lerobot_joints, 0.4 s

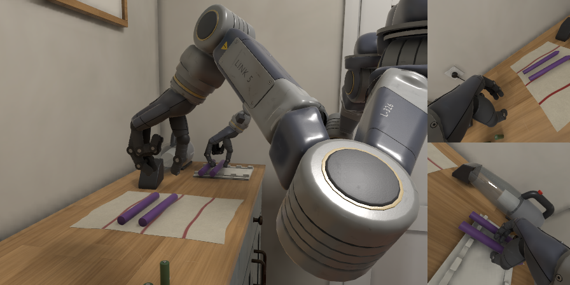R joints 76 60 -74 89 58 -66 2, 525 -407 915, 0 1 -100, 100 3 1, 28, tips 15 25 124, 24 68 125, 7 67 124, -10 40 66, -22 39 59. L joints 59 69 -61 116 58 -94 43, 468 223 1048, 0 -11 -99, -100 -1 0, 29, tips 15 -25 124, 24 -68 126, 7 -69 125, -10 -40 66, -22 -39 60. Torso joints 575. Base. Camera 240 751 1178, 25 -96 -16, -97 -25 0
{"right_j1.pos": 76.3, "right_j2.pos": 60.3, "right_j3.pos": -73.5, "right_j4.pos": 88.6, "right_j5.pos": 57.8, "right_j6.pos": -66.2, "right_j7.pos": 2.5, "right_grip.pos": 29, "right_thumb_x.pos": 14.8, "right_thumb_y.pos": 24.5, "right_thumb_z.pos": 123.9, "right_index_x.pos": 23.9, "right_index_y.pos": 68.2, "right_index_z.pos": 125.2, "right_middle_x.pos": 6.6, "right_middle_y.pos": 66.9, "right_middle_z.pos": 123.9, "right_ring_x.pos": -9.8, "right_ring_y.pos": 40.0, "right_ring_z.pos": 65.9, "right_little_x.pos": -21.6, "right_little_y.pos": 38.9, "right_little_z.pos": 59.4, "left_j1.pos": 59.3, "left_j2.pos": 68.9, "left_j3.pos": -60.5, "left_j4.pos": 116.4, "left_j5.pos": 57.9, "left_j6.pos": -94.3, "left_j7.pos": 42.8, "left_grip.pos": 30, "left_thumb_x.pos": 14.8, "left_thumb_y.pos": -24.8, "left_thumb_z.pos": 124.0, "left_index_x.pos": 23.6, "left_index_y.pos": -68.3, "left_index_z.pos": 125.7, "left_middle_x.pos": 6.5, "left_middle_y.pos": -69.0, "left_middle_z.pos": 125.4, "left_ring_x.pos": -9.9, "left_ring_y.pos": -40.5, "left_ring_z.pos": 65.9, "left_little_x.pos": -21.7, "left_little_y.pos": -39.2, "left_little_z.pos": 59.5, "t1.pos": 575.1, "forward.pos": 0.0, "left.pos": 0.0, "turn_left.pos": 0.0}

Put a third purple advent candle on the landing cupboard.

{"right_j1.pos": 76.1, "right_j2.pos": 59.7, "right_j3.pos": -74.1, "right_j4.pos": 87.7, "right_j5.pos": 57.4, "right_j6.pos": -65.7, "right_j7.pos": 2.0, "right_grip.pos": 31, "right_thumb_x.pos": 14.8, "right_thumb_y.pos": 24.3, "right_thumb_z.pos": 123.9, "right_index_x.pos": 23.9, "right_index_y.pos": 68.3, "right_index_z.pos": 125.2, "right_middle_x.pos": 6.6, "right_middle_y.pos": 69.1, "right_middle_z.pos": 124.9, "right_ring_x.pos": -9.8, "right_ring_y.pos": 40.1, "right_ring_z.pos": 65.8, "right_little_x.pos": -21.1, "right_little_y.pos": 39.2, "right_little_z.pos": 59.4, "left_j1.pos": 59.0, "left_j2.pos": 69.0, "left_j3.pos": -60.6, "left_j4.pos": 116.0, "left_j5.pos": 57.7, "left_j6.pos": -94.2, "left_j7.pos": 42.8, "left_grip.pos": 30, "left_thumb_x.pos": 15.0, "left_thumb_y.pos": -24.9, "left_thumb_z.pos": 124.5, "left_index_x.pos": 23.6, "left_index_y.pos": -68.5, "left_index_z.pos": 125.8, "left_middle_x.pos": 6.5, "left_middle_y.pos": -69.0, "left_middle_z.pos": 125.3, "left_ring_x.pos": -10.0, "left_ring_y.pos": -40.8, "left_ring_z.pos": 66.0, "left_little_x.pos": -21.5, "left_little_y.pos": -39.3, "left_little_z.pos": 59.5, "t1.pos": 574.8, "forward.pos": 0.0, "left.pos": 0.0, "turn_left.pos": 0.0}
